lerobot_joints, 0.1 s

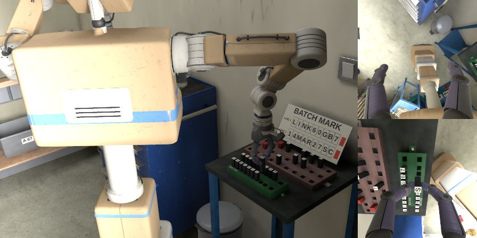R joints 64 104 -109 133 -50 -24 -20, 108 -472 120, 0 -1 -100, -64 77 -1, 8, tips 0 -12 146, 0 13 147. L joints 126 3 -111 83 -76 38 -102, 397 99 388, 0 0 -100, 0 -100 0, 126, tips 0 75 146, 0 -74 147. Torso joints 703. Base. Camera -1059 -342 859, 89 11 -44, 9 -99 -8
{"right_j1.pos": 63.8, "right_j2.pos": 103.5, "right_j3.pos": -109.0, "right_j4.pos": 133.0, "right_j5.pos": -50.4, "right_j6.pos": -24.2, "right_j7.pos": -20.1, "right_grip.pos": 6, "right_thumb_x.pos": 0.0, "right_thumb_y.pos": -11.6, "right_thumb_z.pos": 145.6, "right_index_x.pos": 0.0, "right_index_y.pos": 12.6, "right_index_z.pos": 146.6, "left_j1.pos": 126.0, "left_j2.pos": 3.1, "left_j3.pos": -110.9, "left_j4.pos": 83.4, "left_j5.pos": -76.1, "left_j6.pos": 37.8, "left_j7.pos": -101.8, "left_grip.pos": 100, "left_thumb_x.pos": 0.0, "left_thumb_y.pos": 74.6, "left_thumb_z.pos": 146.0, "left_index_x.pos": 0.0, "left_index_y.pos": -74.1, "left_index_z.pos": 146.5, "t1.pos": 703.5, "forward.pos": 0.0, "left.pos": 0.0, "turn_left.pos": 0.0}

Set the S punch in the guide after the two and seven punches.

{"right_j1.pos": 61.6, "right_j2.pos": 99.6, "right_j3.pos": -113.5, "right_j4.pos": 129.6, "right_j5.pos": -43.5, "right_j6.pos": -25.9, "right_j7.pos": -22.1, "right_grip.pos": 0, "right_thumb_x.pos": 0.0, "right_thumb_y.pos": 9.0, "right_thumb_z.pos": 134.8, "right_index_x.pos": 0.0, "right_index_y.pos": -18.3, "right_index_z.pos": 128.7, "left_j1.pos": 126.0, "left_j2.pos": 3.1, "left_j3.pos": -110.9, "left_j4.pos": 83.4, "left_j5.pos": -76.1, "left_j6.pos": 37.7, "left_j7.pos": -101.8, "left_grip.pos": 100, "left_thumb_x.pos": 0.0, "left_thumb_y.pos": 74.6, "left_thumb_z.pos": 146.0, "left_index_x.pos": 0.0, "left_index_y.pos": -74.1, "left_index_z.pos": 146.5, "t1.pos": 703.4, "forward.pos": -0.1, "left.pos": 0.0, "turn_left.pos": 0.0}
